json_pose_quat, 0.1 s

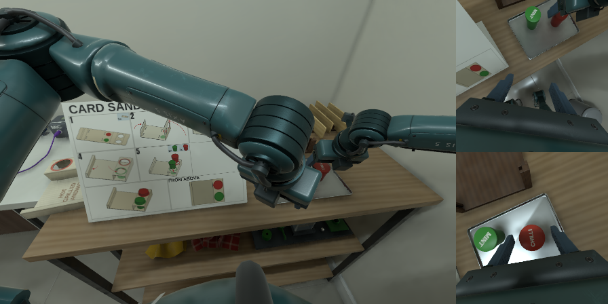R 537 -238 61, 43 2 -90, 4 -100 0, 74. L 345 -66 154, 38 -21 -90, -48 -88 1, 74. Base. Head 6 40. Camera 114 9 444, 76 8 -64, 10 -99 0
{"right": {"position": [0.537, -0.238, 0.061], "rotation": [0.004, -0.975, -0.022, -0.223], "gripper": 0.074}, "left": {"position": [0.345, -0.066, 0.154], "rotation": [0.057, 0.945, -0.239, 0.214], "gripper": 0.074}, "base": [0.000, 0.000, 0.000], "head": [0.104, 0.699]}

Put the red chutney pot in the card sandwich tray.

{"right": {"position": [0.538, -0.237, 0.061], "gripper": 0.048}}
